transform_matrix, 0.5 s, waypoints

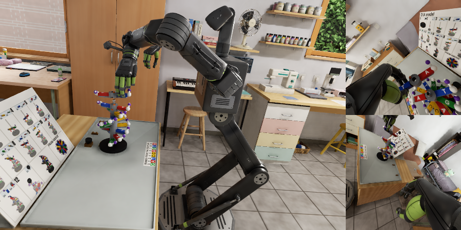R 359 -334 307, 0 0 -100, 71 70 -1, 32, tips 15 23 124, 24 70 126, 6 70 125, -10 40 66, -21 39 60. L 453 204 282, -1 1 -100, -9 -100 0, 11, tips 14 -35 123, 23 -61 124, 5 -61 124, -10 -43 56, -22 -42 51. Base. Camera 322 1056 547, -9 -92 -37, -99 5 11
right matrix: -0.704 0.710 -0.004 0.359 0.710 0.704 -0.004 -0.334 0.000 -0.006 -1.000 0.307; gripper: 0.032; thumb: 0.015 0.023 0.124; index: 0.024 0.070 0.126; middle: 0.006 0.070 0.125; ring: -0.010 0.040 0.066; little: -0.021 0.039 0.060
left matrix: 0.995 -0.095 -0.013 0.453 -0.095 -0.996 0.006 0.204 -0.013 -0.005 -1.000 0.282; gripper: 0.011; thumb: 0.014 -0.035 0.123; index: 0.023 -0.061 0.124; middle: 0.005 -0.061 0.124; ring: -0.010 -0.043 0.056; little: -0.022 -0.042 0.051
base: 0.000 0.000 0.000

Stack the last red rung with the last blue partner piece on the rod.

right matrix: -0.704 0.710 -0.004 0.359 0.710 0.704 -0.003 -0.334 0.001 -0.005 -1.000 0.307; index: 0.024 0.071 0.126; ring: -0.010 0.040 0.065; little: -0.021 0.039 0.059
left matrix: 0.958 0.288 -0.011 0.447 0.288 -0.958 -0.001 0.163 -0.010 -0.002 -1.000 0.269; gripper: 0.000; thumb: 0.015 -0.051 0.118; index: 0.022 -0.054 0.122; middle: 0.005 -0.053 0.120; little: -0.021 -0.042 0.051
